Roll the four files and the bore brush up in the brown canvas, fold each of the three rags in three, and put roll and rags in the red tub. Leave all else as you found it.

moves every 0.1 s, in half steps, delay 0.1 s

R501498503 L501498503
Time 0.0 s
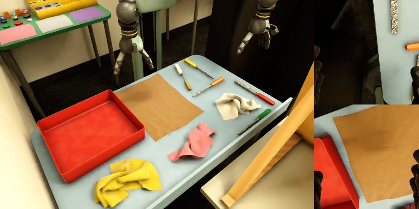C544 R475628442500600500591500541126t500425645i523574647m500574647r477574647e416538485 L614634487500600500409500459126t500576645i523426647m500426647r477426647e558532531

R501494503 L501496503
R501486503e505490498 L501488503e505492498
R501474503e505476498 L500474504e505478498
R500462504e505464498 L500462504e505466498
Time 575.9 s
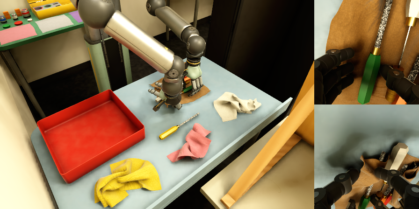C544 R514668429501586551426467558021t500480644i523603629m500519646r477603629e458555407 L537669453494600496431499572036t500528645i523474647m500474646r477474647e498599533

R496502502 L501498503
Rt500498501
hold
Rt500500501m500499500 Lt500499500i500502500m500501500r500502500
Rt500504501m500495500 Lt500495500i500505500m500504500r500505500
R496502502 L498498503i500505500
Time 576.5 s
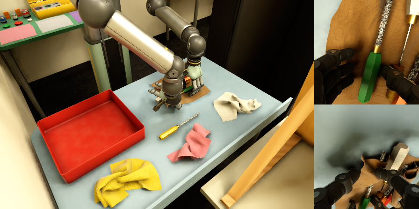C544 R514668429502586551426467558020t500481644i523603629m500519646r477603629e458555407 L537669453494600496431499572036t500528645i523474647m500474646r477474647e498599533

Rt500504500m500495500 Lt500495500i500505500m500504500r500505500
R499500502t500505500m500495500 L497498505t500495500i500505500m500504500r500505500
Rm500495500 Lt500495500i500505500m500504500r500505500
Rt500504500m500495500 L498500503t500495500i500505500m500504500r500505500
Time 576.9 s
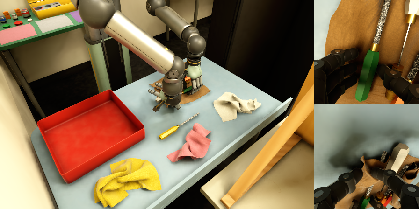C544 R514668429501586551426467558011t500485645i523603629m500514647r477603629e458555407 L537669453494600496431499572028t500523645i523479647m500478646r477479646e498599533

Rt500504500m500495500 Lt500501500i500505500m500504500r500499500
Rt500504500m500495500 Li500505500m500504500r500499500
Rt500504500m500495500 Li500505500m500504501
Rt500505500m500494499 Li500505500m500504500
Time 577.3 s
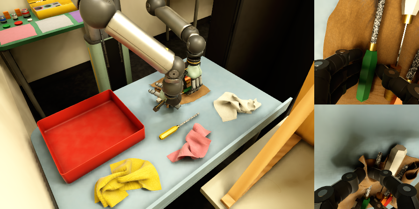C544 R514668429501586551426466558001t500490645i523603629m500509647r477603629e458555407 L537669454494600496431499573021t500522645i523486647m500483646r477480647e498599533

Rt500506500m500493499 Li500505500m500499500
Rt500502499m500496498 Li500503500
Rt500508496i500498502m500487494r500498502 Lt500493498i500503499m500504499r500504499
Rt500511495i500494505m500482492r500494505 Lt500486496i500506497m500509498r500508498
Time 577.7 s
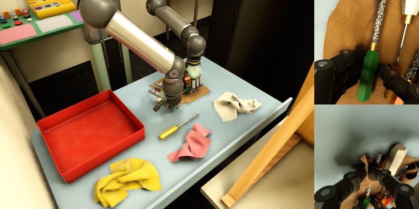C544 R514668429501586551426466558001t500491646i523603629m500509649r477603629e458555407 L537669454494600496431499572022t500523645i523490647m500484647r477480647e498599533

Ri500494505 Lt500482494i500509496m500511497r500510497
Ri500494505m500482492r500494505 Li500509496
Rt500512495i500494505r500494505 Lt500483493i500509496m500510496
Ri500493505m500481492r500494505
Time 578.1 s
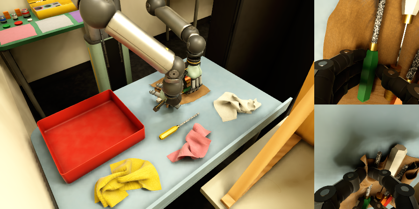C544 R514668429501586551426466558000t500491646i523598633m500508648r477598633e458555407 L537669454494600496431499572017t500521645i523490647m500486647r477484646e498599533

Ri500493505m500481491r500493505
Rt500513494i500493504 Lr500508497
Ri500493504m500480490
Ri500493504m500479490r500498501
